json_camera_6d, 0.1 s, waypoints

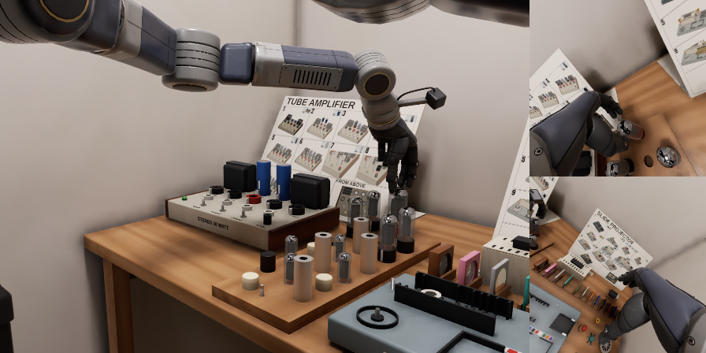R 402 -94 475, 0 98 22, 69 -15 71, 96, tips 15 -12 123, 21 106 124, 4 106 125, -13 107 122, -28 104 102. L 260 12 950, 0 98 22, -59 18 -78, 45, tips 15 -17 124, 24 -76 126, 7 -77 126, -10 -40 66, -21 -39 60. Base. Camera 342, 0 -98 -22
{"right": {"position": [0.402, -0.094, 0.475], "rotation": [-0.725, -0.152, 0.672, 0.689, -0.154, 0.708], "gripper": 0.096, "thumb": [0.015, -0.012, 0.123], "index": [0.021, 0.106, 0.124], "middle": [0.004, 0.106, 0.125], "ring": [-0.013, 0.107, 0.122], "little": [-0.028, 0.104, 0.102]}, "left": {"position": [0.260, 0.012, 0.950], "rotation": [0.804, 0.127, -0.581, -0.595, 0.176, -0.785], "gripper": 0.045, "thumb": [0.015, -0.017, 0.124], "index": [0.024, -0.076, 0.126], "middle": [0.007, -0.077, 0.126], "ring": [-0.010, -0.040, 0.066], "little": [-0.021, -0.039, 0.060]}, "base": [0.000, 0.000, 0.000]}

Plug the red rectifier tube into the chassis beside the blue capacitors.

{"right": {"position": [0.403, -0.094, 0.475], "rotation": [-0.725, -0.151, 0.672, 0.689, -0.155, 0.708], "gripper": 0.096, "thumb": [0.015, -0.012, 0.123], "index": [0.021, 0.106, 0.124], "middle": [0.004, 0.106, 0.125], "ring": [-0.013, 0.107, 0.122], "little": [-0.028, 0.104, 0.102]}, "left": {"position": [0.260, 0.033, 0.955], "rotation": [0.804, 0.127, -0.581, -0.594, 0.176, -0.785], "gripper": 0.045, "thumb": [0.015, -0.017, 0.125], "index": [0.024, -0.077, 0.126], "middle": [0.007, -0.077, 0.125], "ring": [-0.010, -0.041, 0.066], "little": [-0.021, -0.039, 0.060]}, "base": [0.000, 0.000, 0.000]}
